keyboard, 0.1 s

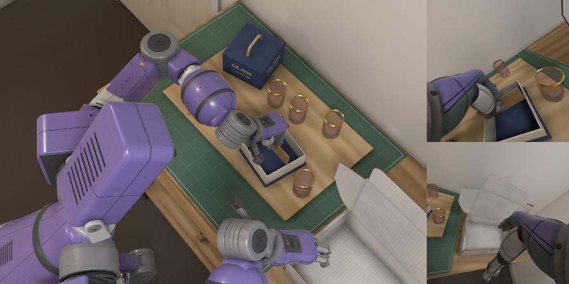R 123 1163 361, 0 100 0, 99 0 15, 96, tips 15 -12 123, 21 106 124, 4 106 125, -13 107 122. L 120 1373 730, 8 100 4, -78 9 -62, 0, tips 15 -39 124, 23 -51 126, 7 -52 125, -10 -43 55. Base. Camera 1463, -3 88 47, 100 3 0

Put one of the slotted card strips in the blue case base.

L> f9 e1
